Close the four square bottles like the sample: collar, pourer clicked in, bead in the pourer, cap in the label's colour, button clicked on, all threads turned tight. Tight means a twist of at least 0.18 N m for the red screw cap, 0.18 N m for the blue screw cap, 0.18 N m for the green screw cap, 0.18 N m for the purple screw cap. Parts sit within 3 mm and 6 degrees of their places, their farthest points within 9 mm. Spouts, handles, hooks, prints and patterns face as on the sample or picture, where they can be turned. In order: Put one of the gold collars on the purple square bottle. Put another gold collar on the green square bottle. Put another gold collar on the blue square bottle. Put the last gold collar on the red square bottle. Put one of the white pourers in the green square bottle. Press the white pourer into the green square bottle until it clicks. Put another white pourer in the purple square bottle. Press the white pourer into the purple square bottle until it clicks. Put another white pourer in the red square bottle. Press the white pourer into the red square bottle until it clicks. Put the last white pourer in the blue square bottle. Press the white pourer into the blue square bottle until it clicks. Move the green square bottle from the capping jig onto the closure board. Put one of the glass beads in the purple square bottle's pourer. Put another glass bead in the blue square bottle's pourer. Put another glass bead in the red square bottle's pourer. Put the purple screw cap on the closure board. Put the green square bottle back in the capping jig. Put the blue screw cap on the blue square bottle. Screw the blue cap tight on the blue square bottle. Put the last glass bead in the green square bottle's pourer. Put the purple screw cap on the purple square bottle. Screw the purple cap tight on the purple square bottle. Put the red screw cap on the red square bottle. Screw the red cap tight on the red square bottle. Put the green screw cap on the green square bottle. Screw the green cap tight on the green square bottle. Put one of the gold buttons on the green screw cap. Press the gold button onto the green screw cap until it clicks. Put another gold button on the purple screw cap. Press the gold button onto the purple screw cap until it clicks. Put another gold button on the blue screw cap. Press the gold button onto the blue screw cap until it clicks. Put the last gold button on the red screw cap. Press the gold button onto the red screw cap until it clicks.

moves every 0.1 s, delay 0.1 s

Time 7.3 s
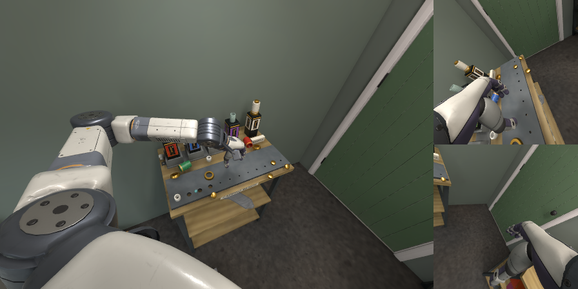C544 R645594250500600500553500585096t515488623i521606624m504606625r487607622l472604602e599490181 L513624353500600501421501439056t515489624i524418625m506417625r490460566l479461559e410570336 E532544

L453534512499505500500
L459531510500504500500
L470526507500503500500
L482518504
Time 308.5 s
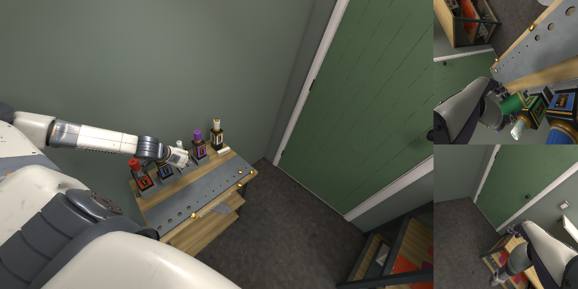C544 R645594250500600500553500585096t515488623i521606624m504606625r487607622l472604602e599490181 L456635369488561578414455522032t516478624i524430625m506431626r490458556l478458551e383545310 E532544

L500482519515484488500
L499478524517481486500
L499475530519478483500
L497476535520479483500
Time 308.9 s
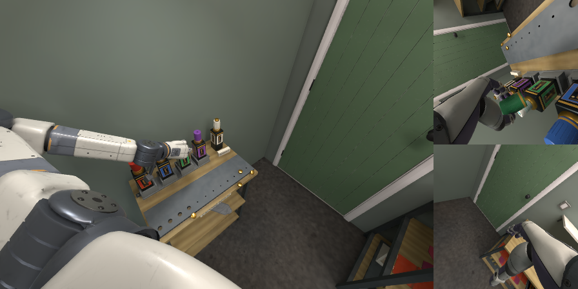C544 R645594250500600500553500585096t515488623i521606624m504606625r487607622l472604602e599490181 L455626378478547585405470491032t516478624i524430625m506431626r490458556l478458551e381548308 E532544

L494482538519480484500
L492492533514484488500
L493502522509490492500
L495505512505495496500
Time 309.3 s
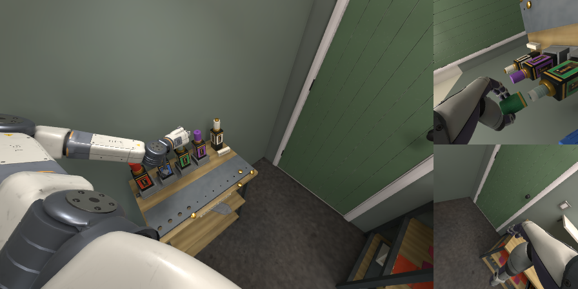C544 R645594250500600500553500585096t515488623i521606624m504606625r487607622l472604602e599490180 L452620392463533587407495463032t516478624i524430625m506431626r490458556l478458551e383556312 E532544

hold
L499500500501499500500
hold
hold
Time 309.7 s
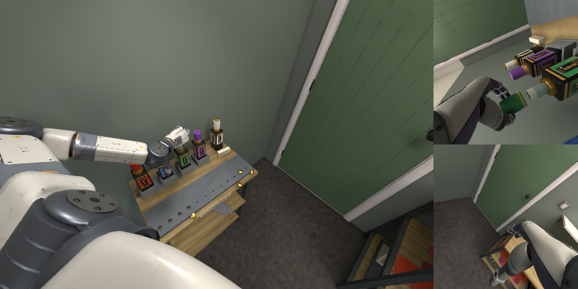C544 R645594250500600500553500585096t515488623i521606624m504606625r487607622l472604602e599490181 L451621394461531587408499460032t516478624i524430625m506431626r490458556l478458551e384559314 E532544

L501504499501500502500
L501507499502499503500
L501508499502499502500
L501508499502499501500
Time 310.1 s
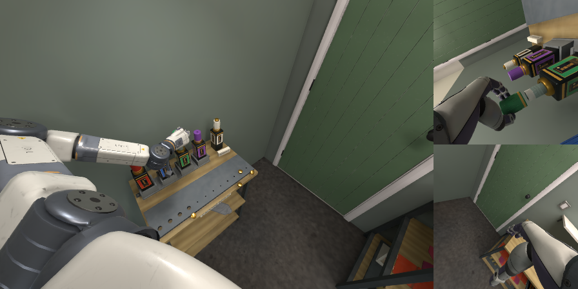C544 R645594250500600500553500585096t515488623i521606624m504606625r487607622l472604602e599490181 L451623393460528587409497459032t516478624i524430625m506431626r490458556l478458551e385560314 E532544

L501508499
L501508500
L500511500
L499514500
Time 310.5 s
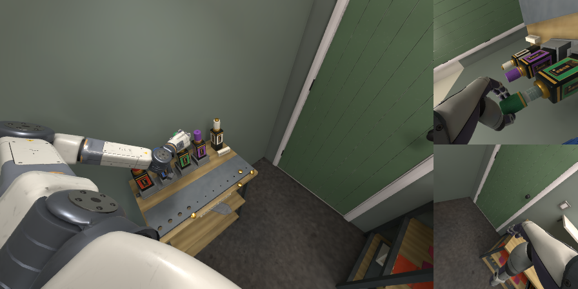C544 R645594250500600500553500585096t515488623i521606624m504606625r487607622l472604602e599490181 L452626393459527587409497458032t516478624i524430625m506431626r490458556l478458551e386563315 E532544

L500515500
L500514500
L500512500
L500510500
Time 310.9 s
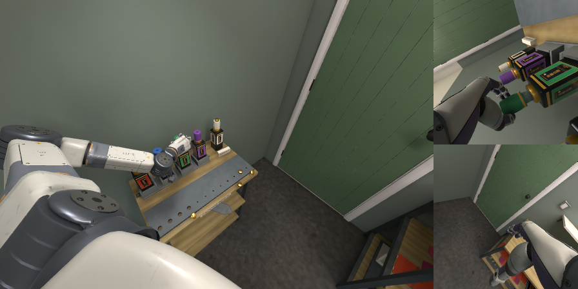C544 R645594250500600500553500585096t515488623i521606624m504606625r487607622l472604602e599490181 L451632393459527587409497458032t516478624i524430625m506431626r490458556l478458551e387567316 E532544

L500508500
L500506500
hold
hold
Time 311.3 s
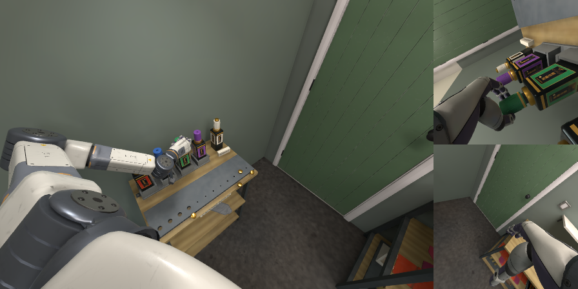C544 R645594250500600500553500585096t515488623i521606624m504606625r487607622l472604602e599490181 L451635393459527587409497458032t515478624i524431625m506431626r490458556l478458551e388569317 E532544

hold
Lt501484496i499507498m500509497r500499500
Lt500494499i500502499m500503499
Lt500501500i500499500m500499500r500501500
Lt500503500i500497500m500497500r500501500
Lt500505500i500495500m500495500
Lt501508500i500491500m500490499r500500503l500501503
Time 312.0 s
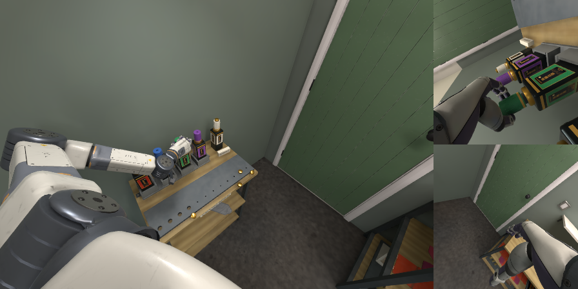C544 R645594250500600500553500585096t515488623i521606624m504606625r487607622l472604602e599490181 L451635393459527587409497458038t514481624i523428625m506428626r490459556l478458551e388569317 E532544

Lt501505500i500494500m500493499r500501504
Lm500496500r500501507l501502506
L500499500499500500500l500501504
L500498501493496498500r500500502l500500503
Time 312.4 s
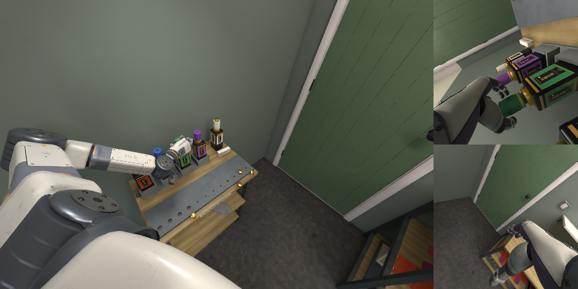C544 R645594250500600500553500585096t515488623i521606624m504606625r487607622l472604602e599490181 L451635393459527587409497458051t515486624i523421625m506420625r490460562l478460556e388569317 E532544

L500497503486492495500i500499501r500500502l500500502
L501495504481488492500r500500502
L501495504478486490500r500500502
L501495504477483488500r500500502l501500501
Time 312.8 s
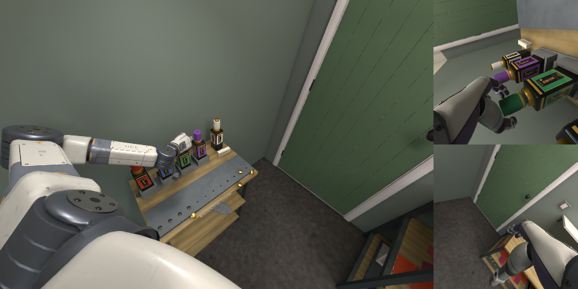C544 R645594250500600500553500585096t515488623i521606624m504606625r487607622l472604602e599490181 L451634394452547574415494448052t515487624i523420626m506420625r490460565l478461558e388567317 E532544

L500495505476480486500
L499496506475476482500
L498496506475471479500
L498497506476465476500e511501512
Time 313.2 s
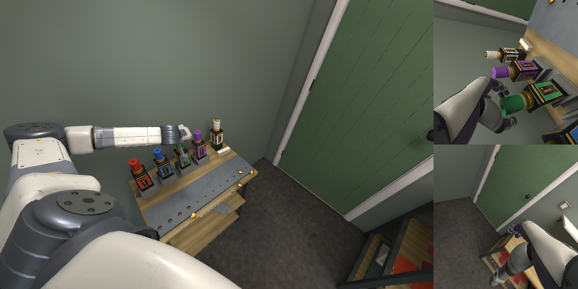C544 R645594250500600500553500585096t515488623i521606624m504606625r487607622l472604602e599490181 L451634395449578536433490427052t515487624i523420626m506420625r490460566l479461559e390567320 E532544

L497498506478461474500e510502510
L496498505483457474500
L494499503487454476500
L494499502492451479500
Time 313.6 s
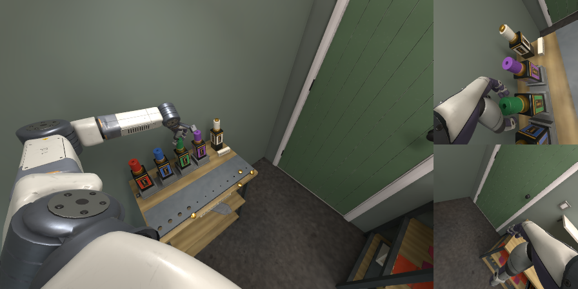C544 R645594250500600500553500585096t515488623i521606624m504606625r487607622l472604602e599490181 L450634395476596488478483404052t515487624i523420626m506420625r490460566l479461559e394568323 E532544

L495500501495449483500
L496501499497448490500
L497500499497447494500
L498500499497448497500
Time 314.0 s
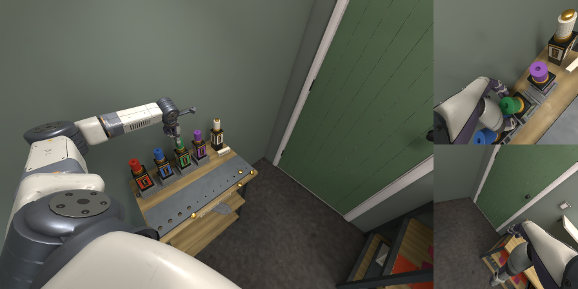C544 R645594250500600500553500585096t515488623i521606624m504606625r487607622l472604602e599490181 L450634395511597477543474414052t515487624i523420626m506420625r490460566l479461559e396570325 E532544

L498500499497447497500e516509512
L499501498497448497500
L499500497498448496500
L500500497499450496500
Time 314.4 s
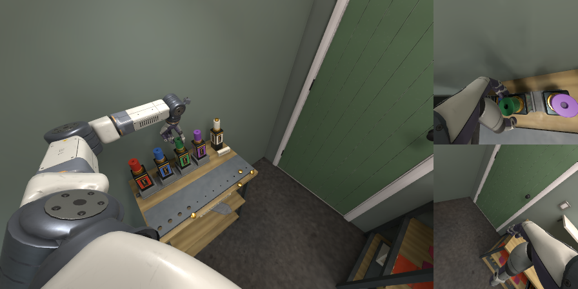C544 R645594250500600500553500585096t515488623i521606624m504606625r487607622l472604602e599490181 L450633395530595489589468467052t515487624i523420626m506420625r490460566l479461559e401574329 E532544

L499501497499451496500
L500501497500456497500
L501500498500465498500
L501500499500480499500
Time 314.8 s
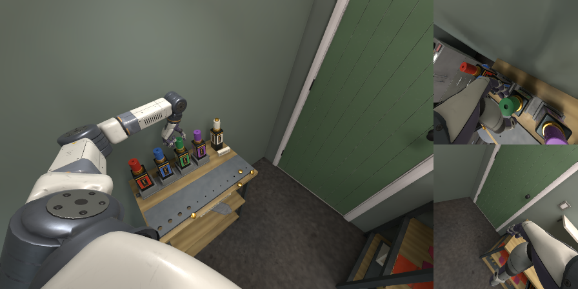C544 R645594250500600500553500585096t515488623i521606624m504606625r487607622l472604602e599490181 L450633394535593511589463528052t515487624i523420626m506420625r490460566l479461559e406578331 E532544

L500500499500492499500
hold
L500500500
hold
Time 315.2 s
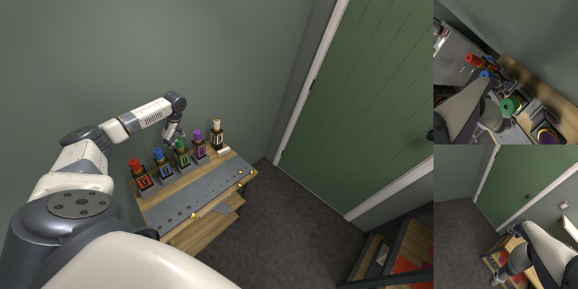C544 R645594250500600500553500585096t515488623i521606624m504606625r487607622l472604602e599490181 L450633394534593515584462539052t515487624i523420626m506420625r490460566l479461559e406579331 E532544

Lt500495500i500505500m500505500
L500500501500501500500
L500500500500502500500t500495500i500505500m500505500
L500500500500502500500t500496500i500506500m500505500
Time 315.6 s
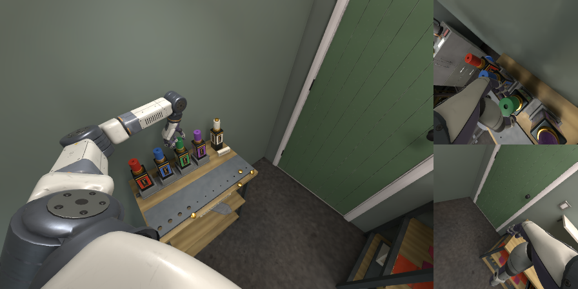C544 R645594250500600500553500585096t515488623i521606624m504606625r487607622l472604602e599490181 L450633394535593515585462538043t515483624i523424626m506424625r490460566l479461559e406579331 E532544

L500500500500502500500t500496500i500506500m500505500
L500500500500502500500t500501500i500501500m500505500
Lm500505500
L500500500501502500500t501489498i500508498m500505498r500500499
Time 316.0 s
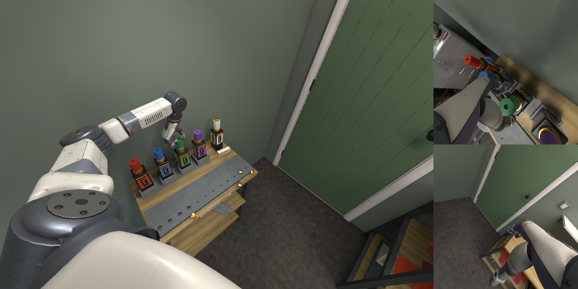C544 R645594250500600500553500585096t515488623i521606624m504606625r487607622l472604602e599490181 L450633394535593514586462536039t515482624i524427626m506429626r490460566l479461559e406579331 E532544

L500500501501510500500t501477495i499513497m500508496r500500497l500500497
L499500502500523500500t501476495i499512497m500509496
L499500503500538500500t501478495r500500497e492491497
L499500504500549500500t502477494i498513497m500511496r500500497l501499498
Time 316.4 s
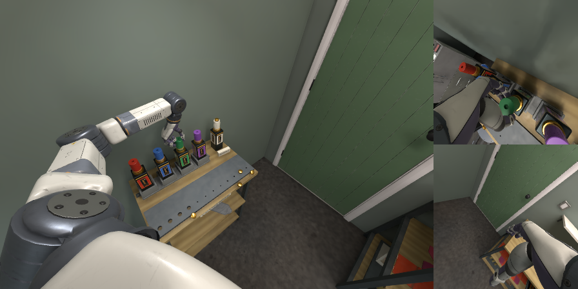C544 R645594250500600500553500585096t515488623i521606624m504606625r487607622l472604602e599490181 L450633394537593506591463515036t515479624i524428625m506429625r490460563l479460557e405578330 E532544

L500500505500555500500m500512496r500500497l501499498
L501500505500558500500t502476494r500500497l500499498
L502500504500559499500i498514497r500500497l500500498
L502500503500558499500
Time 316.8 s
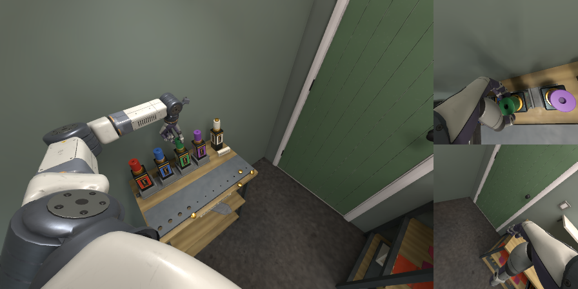C544 R645594250500600500553500585096t515488623i521606624m504606625r487607622l472604602e599490181 L450634395530593478576463446036t515479624i524429625m506429625r490460560l479459554e401575328 E532544

L503500503500559500500t503476494r500499498l500499498
L504500502500558500500e495492498
L504500501500558500500t503475494r500499498l500499498
L504500500500558499500t502474493m500512496r500499499
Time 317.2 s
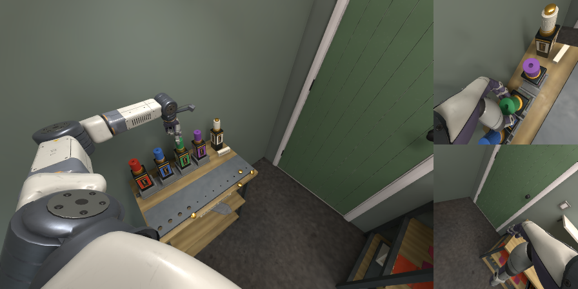C544 R645594250500600500553500585096t515488623i521606624m504606625r487607622l472604602e599490181 L450634395504593462511462408035t515480624i524429626m506429625r490459558l478458552e398572327 E532544

L504500500500558499500i498515496
L504500499500559500500t502473492m500513495r499499499
L503500498500558500500r499499499
L503500497500559500500r500498499
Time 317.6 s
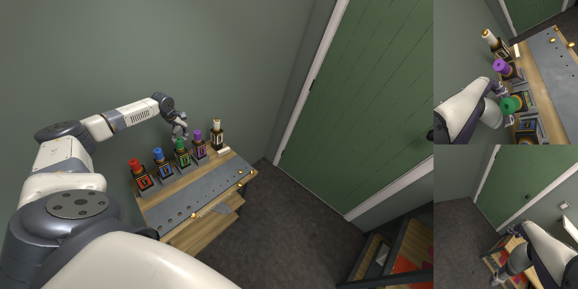C544 R645594250500600500553500585096t515488623i521606624m504606625r487607622l472604602e599490181 L451634396475593472439463430035t515479624i524428626m506429625r490458556l478458551e399572327 E532544

L503500497500558500500
L502500497500558501500
L501500496500558501500
L499500496500559501500
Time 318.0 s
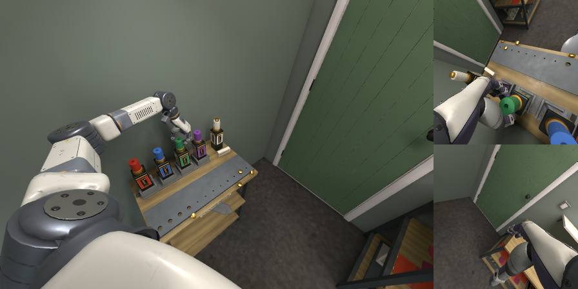C544 R645594250500600500553500585096t515488623i521606624m504606625r487607622l472604602e599490181 L451634395463593499407463497035t515479624i524428626m506429625r490457556l478458551e403575330 E532544

L499500496500559501500t503471491i498517496m500515495e512500509
L498500496500558501500
L497500497500559501500
L496500498500559501500
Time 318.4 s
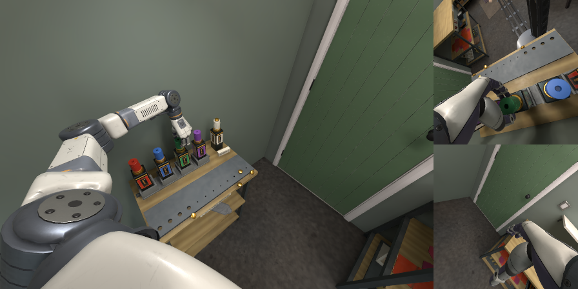C544 R645594250500600500553500585096t515488623i521606624m504606625r487607622l472604602e599490181 L451634395475593527436463567035t516479624i524428626m506429625r490457556l478458551e407575333 E532544

L496501498500558501500
L496501499501558501500
L496500500501554501500
L496500501501547501500
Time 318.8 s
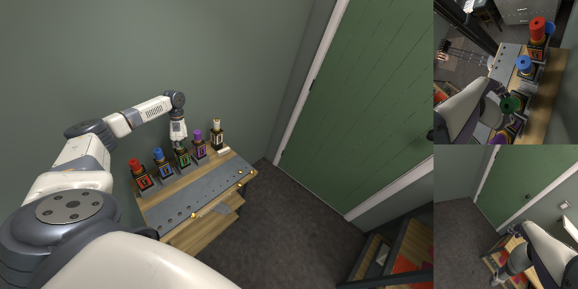C544 R645594250500600500553500585096t515488623i521606624m504606625r487607622l472604602e598490181 L451634394503593537506463593035t516479624i524428626m506429626r490457556l478458551e409575334 E532544

L497500501501532501500
L499500501501515500500
hold
hold
